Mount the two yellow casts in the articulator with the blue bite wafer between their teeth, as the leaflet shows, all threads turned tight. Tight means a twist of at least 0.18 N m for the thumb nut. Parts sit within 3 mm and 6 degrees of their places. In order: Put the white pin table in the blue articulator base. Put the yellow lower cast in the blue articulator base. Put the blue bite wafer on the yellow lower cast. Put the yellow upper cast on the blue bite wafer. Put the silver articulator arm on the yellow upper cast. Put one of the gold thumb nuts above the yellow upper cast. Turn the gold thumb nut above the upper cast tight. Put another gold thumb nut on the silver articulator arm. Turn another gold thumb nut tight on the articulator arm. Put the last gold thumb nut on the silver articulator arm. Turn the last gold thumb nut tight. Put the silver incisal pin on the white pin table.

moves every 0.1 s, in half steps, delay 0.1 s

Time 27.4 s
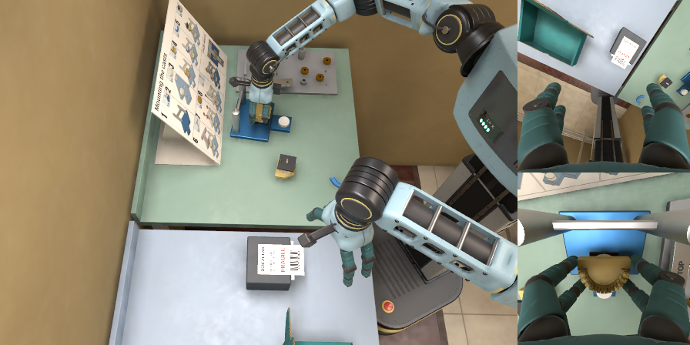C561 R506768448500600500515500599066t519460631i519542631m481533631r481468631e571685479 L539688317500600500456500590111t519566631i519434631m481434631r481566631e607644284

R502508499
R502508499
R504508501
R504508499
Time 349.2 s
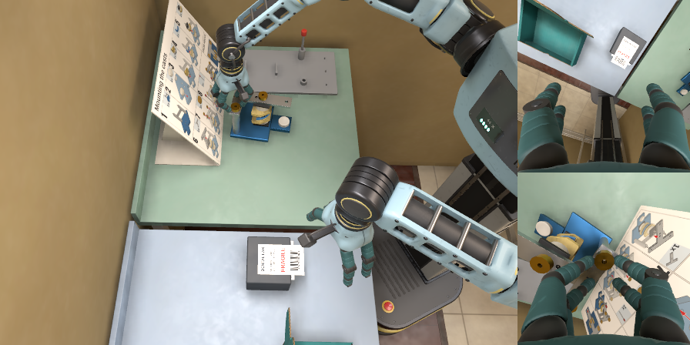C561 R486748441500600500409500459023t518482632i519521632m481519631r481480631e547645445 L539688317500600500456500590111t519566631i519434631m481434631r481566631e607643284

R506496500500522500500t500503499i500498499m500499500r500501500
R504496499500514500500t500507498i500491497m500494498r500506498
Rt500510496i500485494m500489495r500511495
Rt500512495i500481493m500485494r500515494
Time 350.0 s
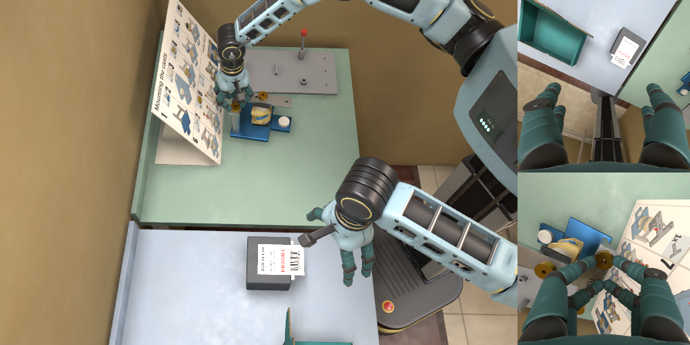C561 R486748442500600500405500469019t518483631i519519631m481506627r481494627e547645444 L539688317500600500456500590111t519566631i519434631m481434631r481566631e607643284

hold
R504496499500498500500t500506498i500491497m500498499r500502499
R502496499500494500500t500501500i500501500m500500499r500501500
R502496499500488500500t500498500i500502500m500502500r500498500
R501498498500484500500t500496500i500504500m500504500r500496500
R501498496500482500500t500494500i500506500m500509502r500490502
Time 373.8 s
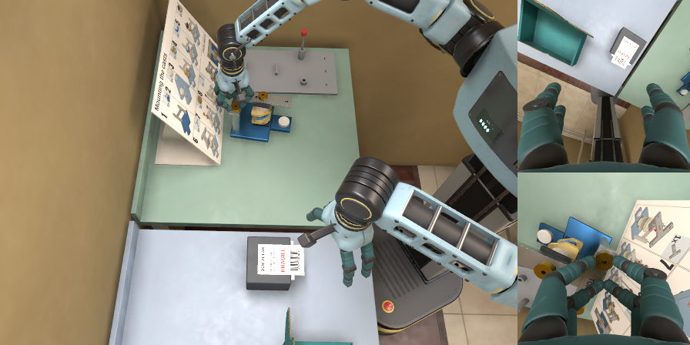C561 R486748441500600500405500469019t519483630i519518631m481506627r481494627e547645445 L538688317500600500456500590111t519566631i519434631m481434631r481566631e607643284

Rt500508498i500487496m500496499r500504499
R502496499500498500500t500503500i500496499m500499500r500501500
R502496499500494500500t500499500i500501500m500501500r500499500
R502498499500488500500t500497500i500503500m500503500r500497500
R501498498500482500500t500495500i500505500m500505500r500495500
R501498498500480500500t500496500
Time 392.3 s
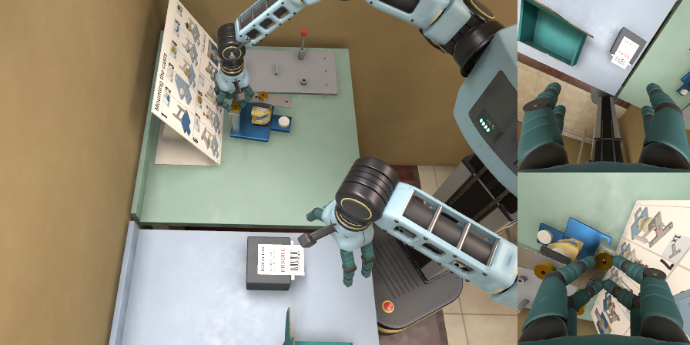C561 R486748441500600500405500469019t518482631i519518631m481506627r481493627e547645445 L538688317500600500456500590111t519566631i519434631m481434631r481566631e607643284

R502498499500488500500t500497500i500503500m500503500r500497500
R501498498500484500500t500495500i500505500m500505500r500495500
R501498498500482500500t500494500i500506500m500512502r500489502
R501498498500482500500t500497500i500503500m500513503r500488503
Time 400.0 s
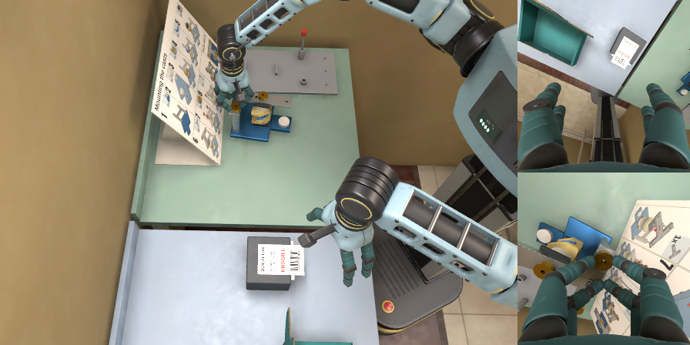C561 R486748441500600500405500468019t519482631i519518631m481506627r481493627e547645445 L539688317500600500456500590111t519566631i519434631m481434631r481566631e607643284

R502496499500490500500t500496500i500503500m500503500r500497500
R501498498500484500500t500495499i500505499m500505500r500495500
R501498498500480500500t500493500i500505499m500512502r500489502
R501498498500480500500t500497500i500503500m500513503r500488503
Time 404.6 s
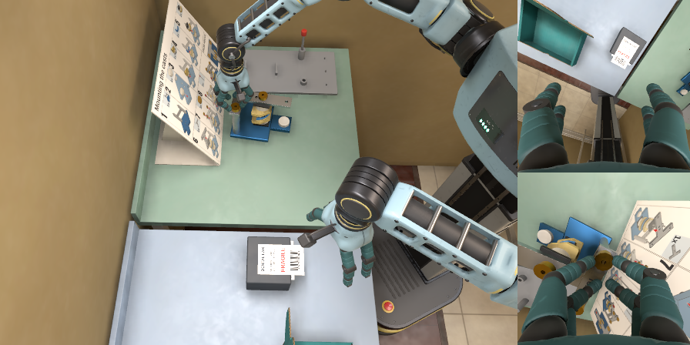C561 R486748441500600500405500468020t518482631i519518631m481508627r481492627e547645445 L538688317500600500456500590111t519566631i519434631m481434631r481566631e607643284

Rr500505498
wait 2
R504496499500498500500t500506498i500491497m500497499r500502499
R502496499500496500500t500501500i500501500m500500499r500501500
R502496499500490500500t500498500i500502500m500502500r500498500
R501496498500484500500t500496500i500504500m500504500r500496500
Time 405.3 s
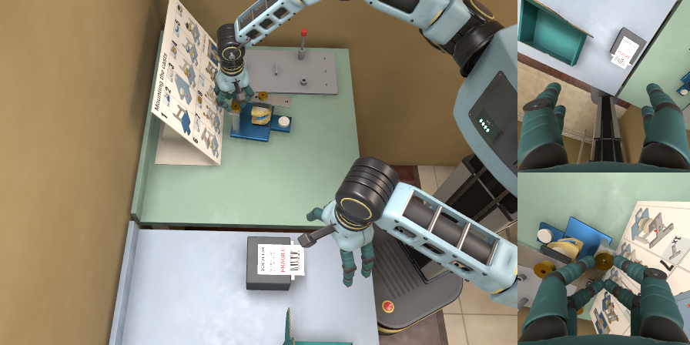C561 R486748441500600500406500466022t519481631i519520631m481507627r481493627e547645445 L539688317500600500456500590111t519566631i519434631m481434631r481566631e608643284

R501498498500480500500t500494500i500505500m500510502r500489502
R501498498500480500500t500494500m500512503r500487503
Rt500498500i500502500m500512503r500488503
Rm500509502r500492502
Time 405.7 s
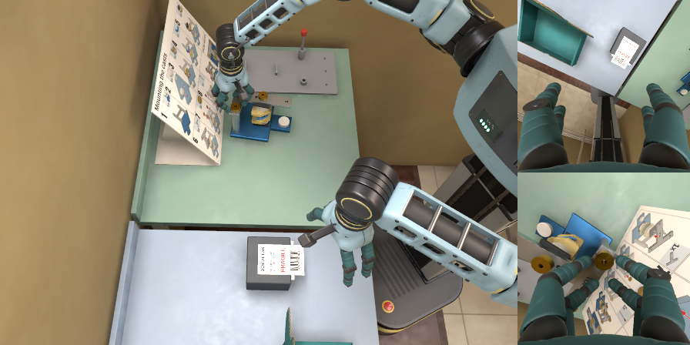C561 R486748441500600500410500456033t518475631i519525631m481518630r481482630e547646445 L538688317500600500456500590111t519566631i519434631m481434631r481566631e607643284

Rt500501500r500495501
hold
hold
R502498499499502502500t500505500i500494499m500496500r500504500
R504498499499506502500
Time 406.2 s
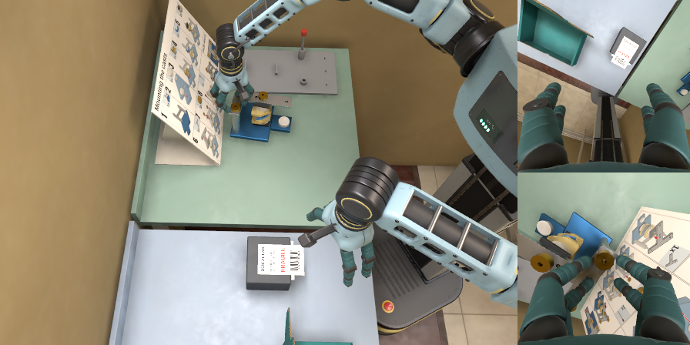C561 R486748441500600500410500456032t518476631i519524631m481523631r481477631e547646445 L539688317500600500456500590111t519566631i519434631m481434631r481566631e607643284

R506498500500516500500
R508498500502524501500t500505500i500495500m500496500r500504500
R508498500502522501500t500499500i500501500m500496500r500504500
R506498500500514500500t500499500i500501500m500496500
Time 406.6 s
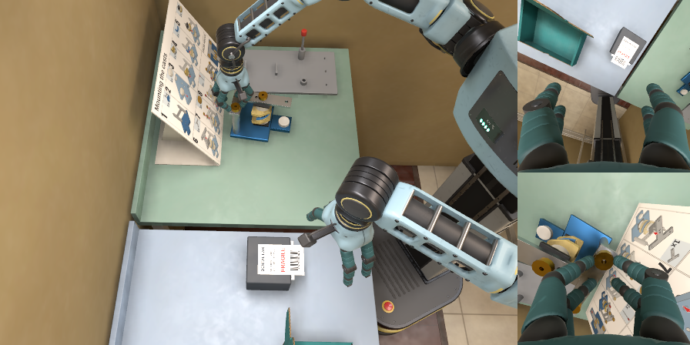C561 R486748441500600500406500466022t518481631i519520631m481517631r481483631e547645445 L539688317500600500456500590111t519566631i519434631m481434631r481566631e607643284

Rt500504499i500494498m500496499r500504499
R502498501500504500500t500509497i500487496m500491496r500509496
Rt500512496i500482494m500487494r500513494
hold
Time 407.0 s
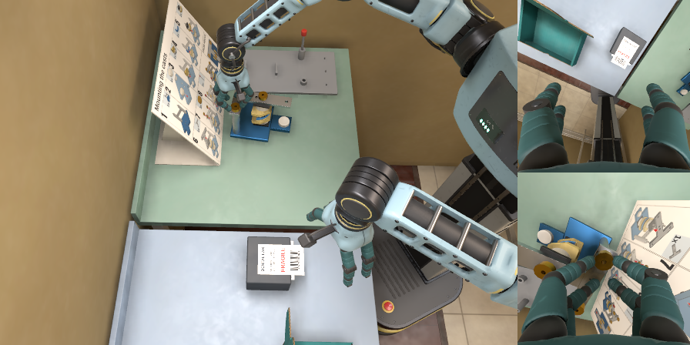C561 R486748441500600500405500469020t519482631i519519631m481510628r481490628e547645444 L539688317500600500456500590111t519566631i519434631m481434631r481566631e607643284

R504496499t500511496
Rm500496499r500504499
hold
Rt500508497i500488496m500497499r500503499
R502496499500498500500t500503499i500496499m500499499r500501499
R502496499500494500500t500499500i500501500m500501500r500499500
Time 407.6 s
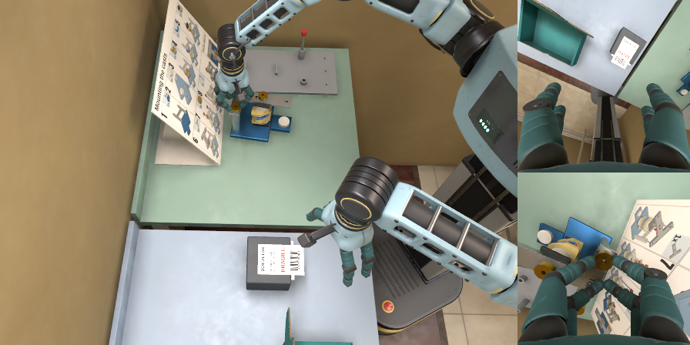C561 R486748441500600500405500469020t519482630i519519631m481506627r481493627e547645444 L538688317500600500456500590111t519566631i519434631m481434631r481566631e607643284

R502496499500488500500t500497500i500503500m500503500r500497500
R501498498500482500500t500495500i500505500m500505500r500495500
R501498498500480500500
R501498498500482500500t500498500i500502500m500507501r500493501
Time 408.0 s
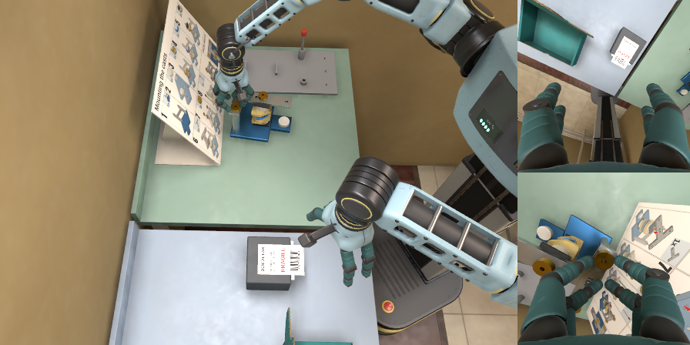C561 R486748441500600500408500461029t519478631i519523631m481511627r481489627e547646445 L539688317500600500456500590111t519566631i519434631m481434631r481566631e607643284

Rt500499500m500509503r500491503
Rm500510503r500490503
Rm500508503r500492503
Rm500506502r500494502
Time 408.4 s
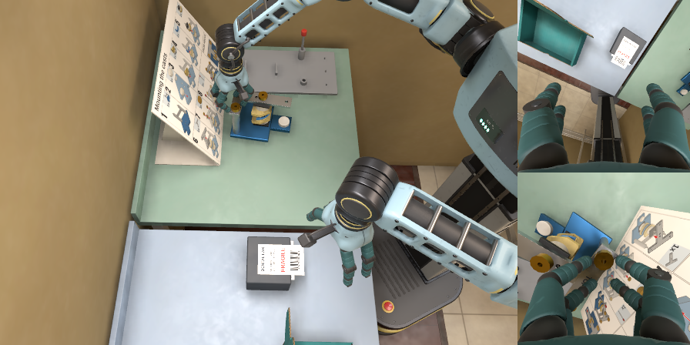C561 R486748441500600500410500456030t519477631i519524631m481520630r481480630e547646445 L539688317500600500456500590111t519566631i519434631m481434631r481566631e607643284

hold
hold
R504498499500502500500t500504500i500495500m500496500r500504500
R504498499500506500500m500495500
R506498500500516500500r500505500
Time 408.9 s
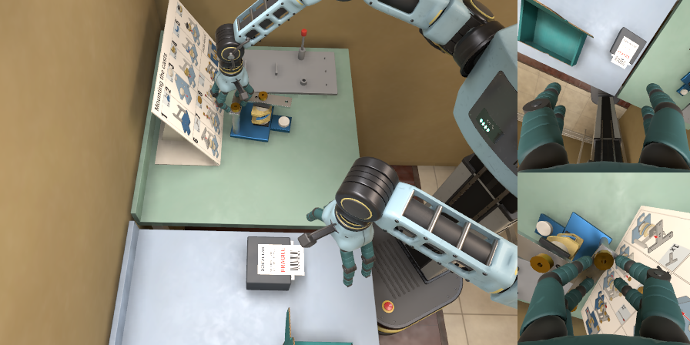C561 R486748441500600500410500457025t519479631i519521631m481520631r481480631e547646445 L539688317500600500456500590111t519566631i519434631m481434631r481566631e607643284

R508498500499524502500t500504500i500495500m500495500r500504500
R508498500499522502500t500504500i500501500m500496500r500504500
R506498500500514500500t500501500i500496499m500497499r500502499e499504502
Rt500504498i500490496m500492497r500508497
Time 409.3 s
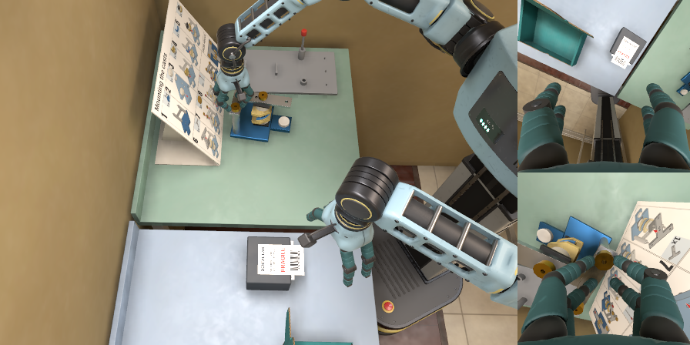C561 R486748441500600500405500468022t518482631i519521631m481516631r481483631e547645445 L539688317500600500456500590111t519566631i519434631m481434631r481566631e607643284

Rt500508497i500482494m500487495r500513495
Rt500509497i500483494m500487495r500513495
Rt500510497i500483494m500490496r500510496
hold
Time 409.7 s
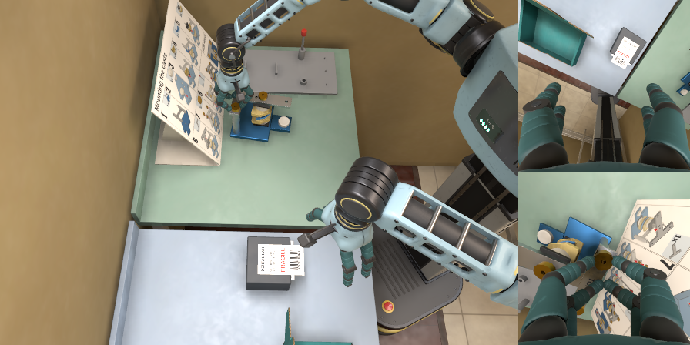C561 R486749441500600500405500469019t518482630i519518631m481506627r481493627e547645445 L538688317500600500456500590111t519566631i519434631m481434631r481566631e607643284

hold
R504496499500498500500t500505498i500491497m500498499r500503499
R504496499500496500500t500499500i500499500m500501500r500499500
R502496499500490500500t500497500i500502500m500502500r500498500
R501496498500484500500t500496500i500504500m500504500r500496500
R501498498500480500500t500494500i500505499m500510501r500490501
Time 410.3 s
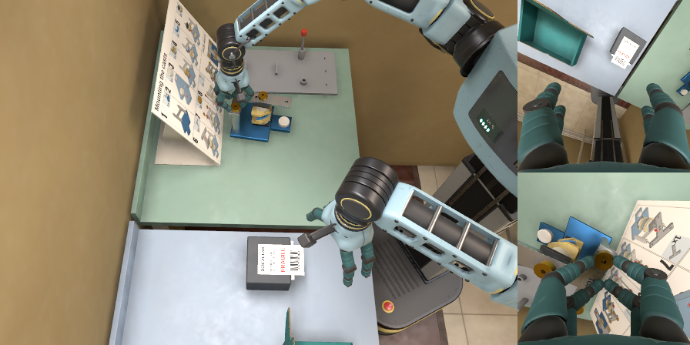C561 R486748441500600500406500467023t519481631i519520631m481507628r481492627e547645445 L538688317500600500456500590111t519566631i519434631m481434631r481566631e608643284

R501498498499480502500t500496501i500505500m500513503r500488503
Rt500499500i500502500m500512503r500489503
Rm500509502r500492502
R504498499500498500500t500501500m500505501r500495501
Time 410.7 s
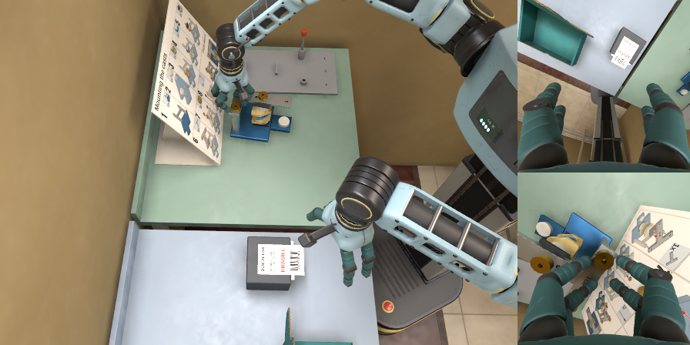C561 R486748441500600500410500456032t518476631i519524631m481519630r481481630e547646446 L539688317500600500456500590111t519566631i519434631m481434631r481566631e607643284

Rm500503501
Rr500498501
hold
hold
R502498499500504500500t500505500i500495500m500495500r500504500
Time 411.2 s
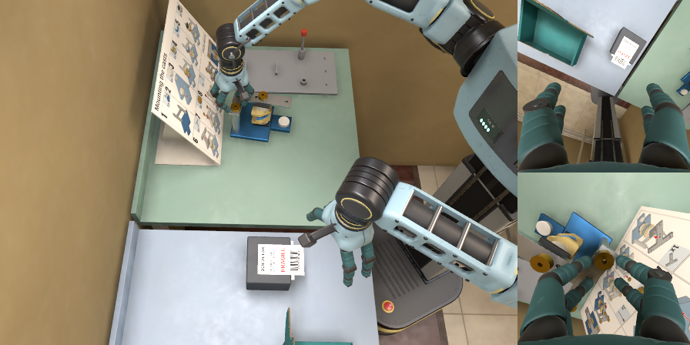C561 R486748441500600500410500456031t518477631i519524631m481523631r481477631e547646446 L539688317500600500456500590111t519566631i519434631m481434631r481566631e607643284

R504498499500508500500r500505500
R506496500500516500500t500505500m500495500r500505500
R506496500502522501500t500505500i500495500m500495500r500505500
R506496500502520501500t500499500i500501500m500495500r500505500
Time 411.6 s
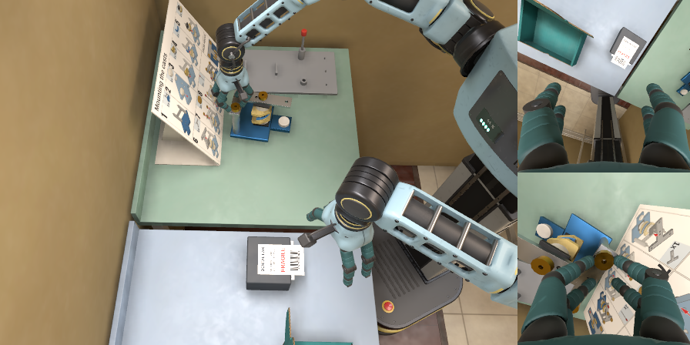C561 R486748441500600500407500463023t518481631i519520631m481518631r481482631e547646446 L538688317500600500456500590111t519566631i519434631m481434631r481566631e607643284

Rt500503499i500496499m500496499r500504499
Rt500507497i500489496m500492496r500508496
Rt500511496i500483494m500487494r500513494
hold
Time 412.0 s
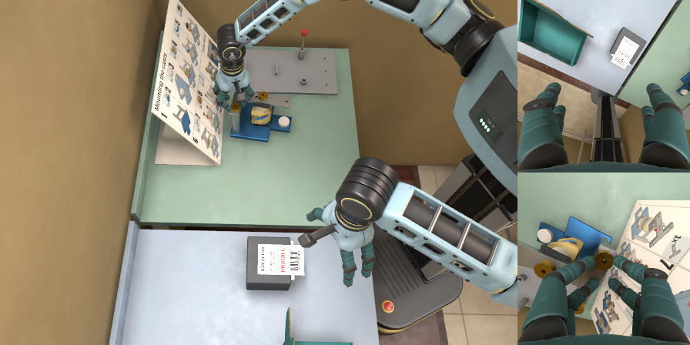C561 R486748441500600500405500468020t518482631i519519631m481510628r481489628e547645445 L538688317500600500456500590111t519566631i519434631m481434631r481566631e607643284

Rt500511496i500484494m500491497r500509497
hold
Rt500508498i500488496m500497499r500503499
R502498499500498500500t500503499i500496499m500499499r500501499
R502498499500494500500t500499500i500501500m500501500r500499500
R502498499500488500500t500497500i500503500m500503500r500497500
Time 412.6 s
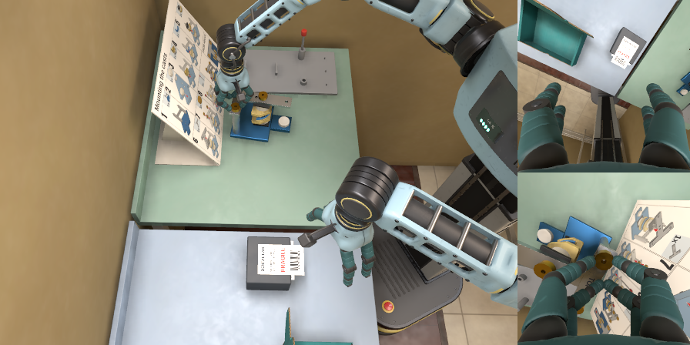C561 R486748441500600500405500468020t518482631i519519631m481506627r481493627e547645445 L539688317500600500456500590111t519566631i519434631m481434631r481566631e607643284

R501498498500484500500t500495500i500505500m500505500r500495500
R501498498500482500500
R501498498500482500500t500498500i500502500m500508501r500493501
Rt500499500m500509503r500491503
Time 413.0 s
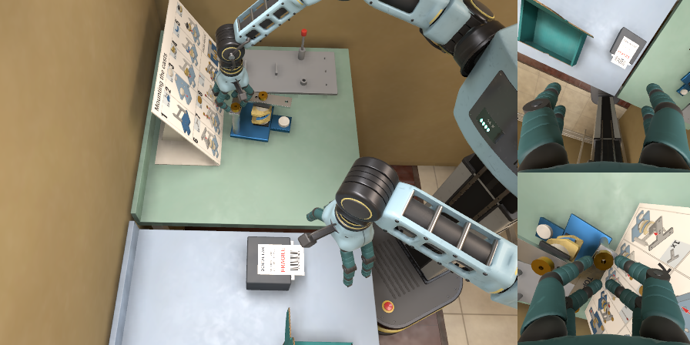C561 R486748441500600500409500459030t518477631i519523631m481511627r481489627e547646445 L538688317500600500456500590111t519566631i519434631m481434631r481566631e607643284

Rm500510503r500490503
Rm500508503r500492503
Rr500494501
Rm500504501r500496501
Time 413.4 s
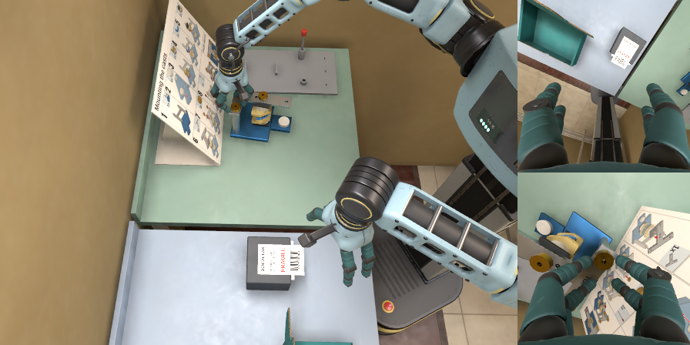C561 R486748441500600500411500455030t518477631i519524631m481521630r481479630e547646445 L539688317500600500456500590111t519566631i519434631m481434631r481566631e607643284

hold
hold
R504496499500502500500t500504500i500495500m500495500r500504500
R506496500500506500500m500495500
R506496500499516502500t500504500
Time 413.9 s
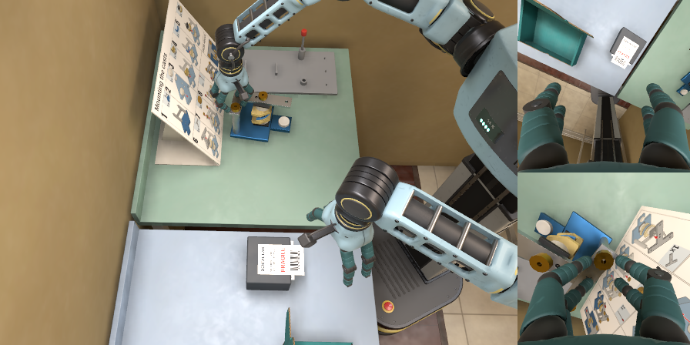C561 R486748441500600500410500456029t518477631i519523631m481523631r481477631e547646445 L539688317500600500456500590111t519566631i519434631m481434631r481566631e607643284

R508498500499524502500t500504500i500498500m500495500r500504500
R508498500500522500500t500502500i500501500m500495500r500504500
Rt500499500i500501500r500504500
Rt500501499i500496499m500498499r500501499
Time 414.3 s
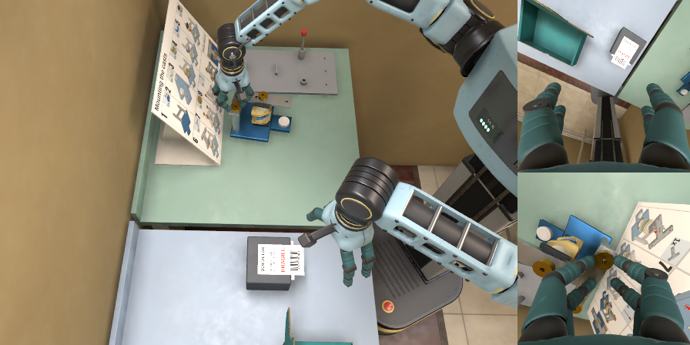C561 R486748441500600500406500466023t518481631i519521631m481517631r481482631e547645445 L539688317500600500456500590111t519566631i519434631m481434631r481566631e607643284

R502498499500502500500t500506498i500490497m500493497r500506498
Rt500511497i500483495m500488495r500512496
Rt500511497i500483494m500486495r500514495
Rm500490496
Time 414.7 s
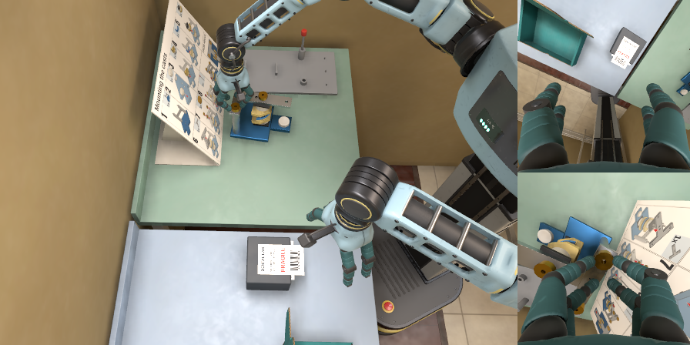C561 R486748441500600500405500468020t518482630i519519631m481508628r481490629e547645445 L538688317500600500456500590111t519566631i519434631m481434631r481566631e607643284

Ri500483494
hold
Rt500508497i500487495m500497498r500504498
R504496499500498500500t500503499i500496499m500499499r500501499
R502496499500494500500t500499500i500501500m500501500r500499500
R502498499500488500500t500497500i500503500m500503500r500497500
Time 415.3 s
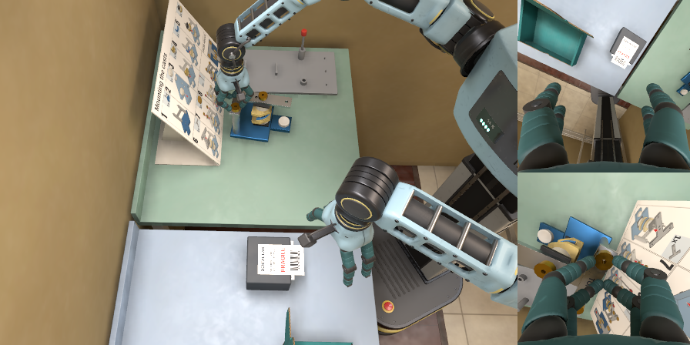C561 R486748441500600500406500467021t518482631i519520631m481506627r481492628e547645445 L538688317500600500456500590111t519566631i519434631m481434631r481566631e607643284

R501498498500484500500t500495500i500505500m500505501r500495501
R501498498499480502500t500494500i500506500m500513502r500489502
R501498498499482502500t500496500i500504500m500513503r500488503
R502498499500488500500t500499500i500501500m500512503r500490502
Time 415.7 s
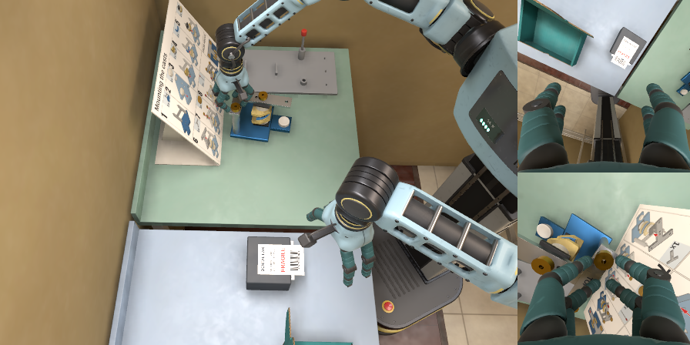C561 R486748441500600500410500457033t518476631i519525631m481515629r481484629e547646446 L539688317500600500456500590111t519566631i519434631m481434631r481566631e607643284

Ri500499500m500508502r500493502
Rr500496501
hold
hold
R504496499499502502500t500504500i500495500m500496500r500505500
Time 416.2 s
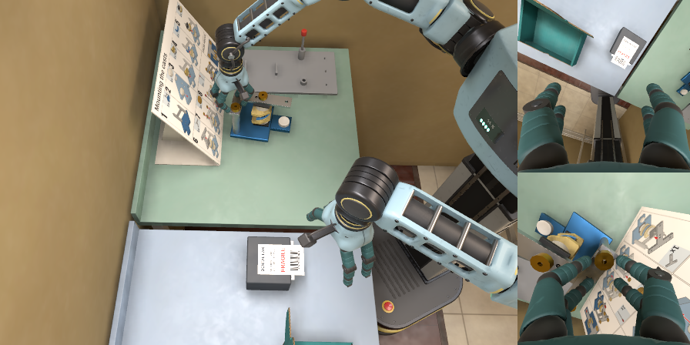C561 R486748441500600500411500455031t518476631i519524631m481523631r481477631e547646446 L539688317500600500456500590111t519566631i519434631m481434631r481566631e607643284

R504496499499506502500r500505500
R506498500500516500500t500504500i500495500r500505500
R508498500500524500500t500504500i500495500m500496500r500505500
R506498500500522500500t500504500i500499500m500496500r500504500
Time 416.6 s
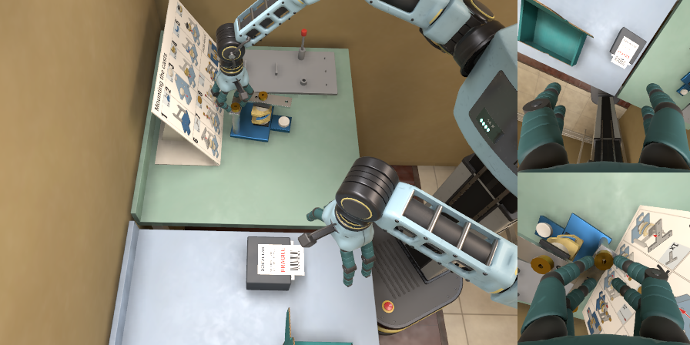C561 R486748441500600500408500460024t518480631i519520631m481519631r481482631e547646446 L539688317500600500456500590111t519566631i519434631m481434631r481566631e607643284

R506498500500514500500t500499500m500496500
Rt500502499i500493498m500496499r500504498
Rt500507497i500486495m500491496r500510496
Rt500511496i500481493m500487494r500514494
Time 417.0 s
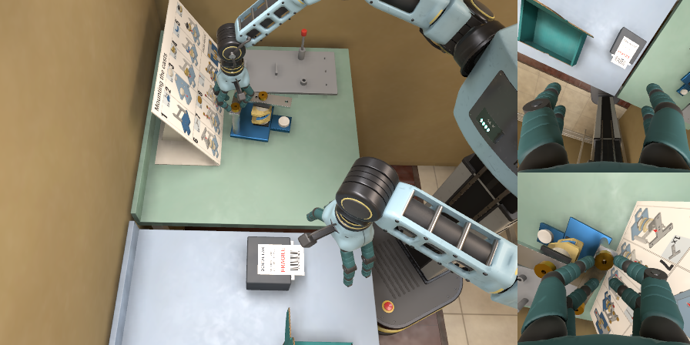C561 R486748441500600500405500468021t518482630i519519631m481514630r481487630e547645445 L539688317500600500456500590111t519566631i519434631m481434631r481566631e607643284

Ri500483493
Rt500510497i500483494r500508497
Rr500505498
hold
Rt500507498i500487496m500496499r500503499
Rt500502500i500495499m500499500r500501500
R502496499502496501500t500499500i500501500m500501500r500499500
R502496499502490501500t500497500i500503500m500503500r500497500
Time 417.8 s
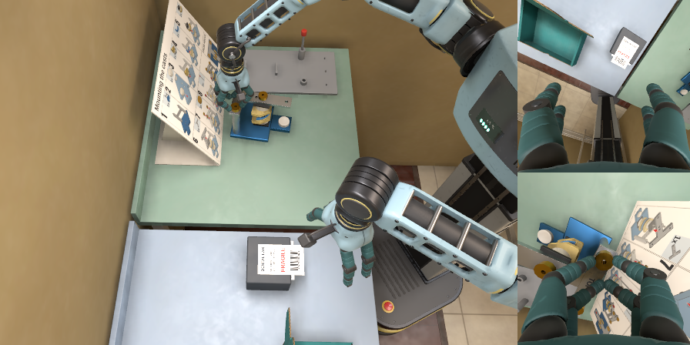C561 R486748441500600500405500468020t518482630i519519631m481507627r481494627e547645445 L538688317500600500456500590111t519566631i519434631m481434631r481566631e608643284

R501498498500482500500t500495500i500505500m500505500r500495500
R501498498500480500500
R501498498500480500500t500498500i500502500m500506501r500492501
Rm500508502r500490502
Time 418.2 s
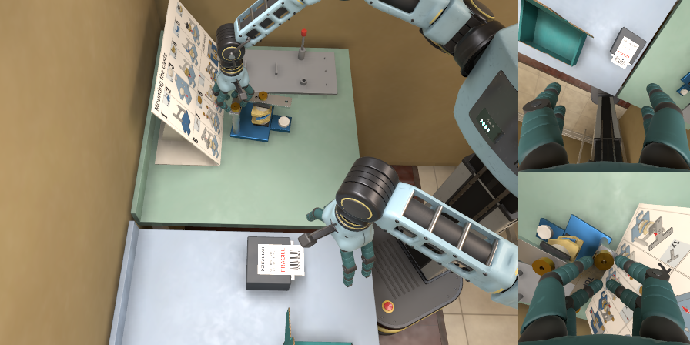C561 R486748441500600500408500460029t518478631i519523631m481511627r481490628e547646445 L539688317500600500456500590111t519566631i519434631m481434631r481566631e607643284

R502498499m500509503r500489503
Rt500499501m500508503
Rm500506502r500494502
Rt500499500
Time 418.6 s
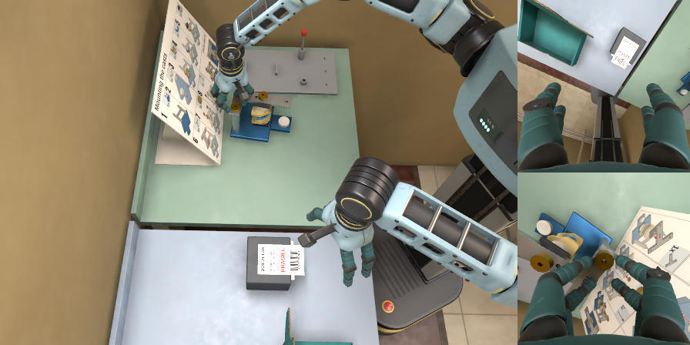C561 R486748441500600500411500455030t518477631i519524632m481520630r481480630e547646445 L539688317500600500456500590111t519566631i519434631m481434631r481566631e607643284

hold
hold
R504498499500502500500t500505500i500494499m500496500r500505500
R504498499499506502500t500504500
R506498500499516502500t500504500i500494500m500495500
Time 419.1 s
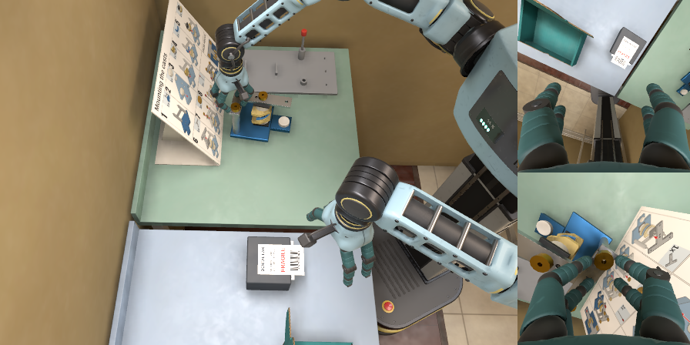C561 R486748441500600500410500456025t518479631i519521631m481521631r481480631e547646445 L539688317500600500456500590111t519566631i519434631m481434631r481566631e607643284

R508498500500524500500t500505500i500499500m500496500r500505500
R508496500500522500500t500499500i500501500m500496500r500504500
R506496500500514500500t500501499i500495498m500498499r500503499
Rt500504498i500488496m500492497r500508497
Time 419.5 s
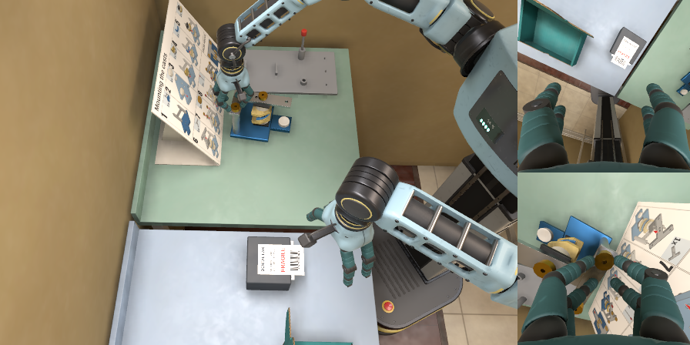C561 R486748441500600500405500467024t518480631i519521631m481516631r481484631e547645445 L539688317500600500456500590111t519566631i519434631m481434631r481566631e607643284

Rt500510497i500483494m500487495r500513495
Rt500510497i500483494m500487495r500513495
Rt500510497i500483494
Rt500510497
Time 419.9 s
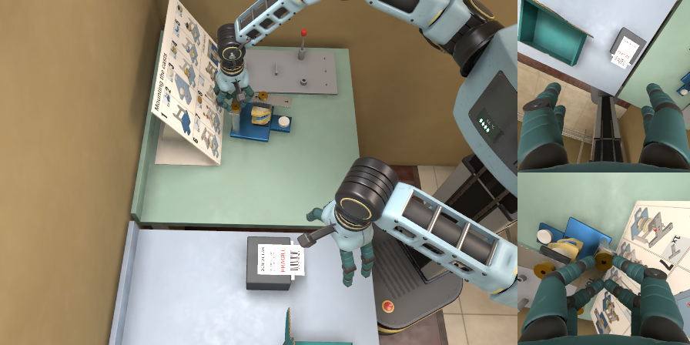C561 R486748441500600500405500468019t518482630i519518631m481507627r481494627e547645445 L538688317500600500456500590111t519566631i519434631m481434631r481566631e607643284

Ri500482494m500495498
hold
Rt500507498i500486496m500496499r500504499
Rt500503499i500495498m500499499r500501499
R502498501500496500500t500499500i500501500m500501500r500499500
R502498501500490500500t500497500i500503500m500503500r500497500
R501498498500482500500t500495499i500505499m500505500r500495500
R501498498500480500500t500494500i500505499m500511502r500488502
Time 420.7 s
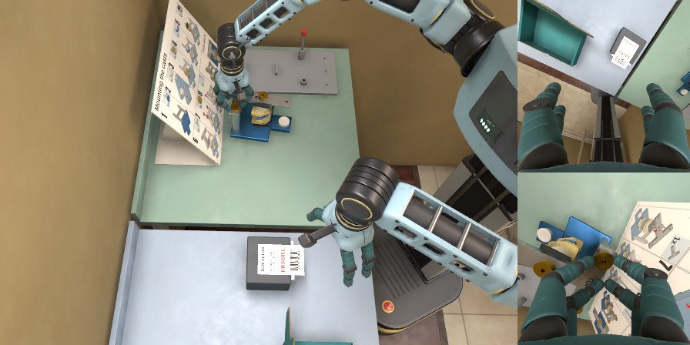C561 R486748441500600500406500465024t518480631i519521631m481509627r481492628e547645445 L539688317500600500456500590111t519566631i519434631m481434631r481566631e607643284

R501498498500480500500t500497501i500503500m500512503r500487503
Rt500499501i500501500m500511503r500489503
Rr500492502
Rm500504501
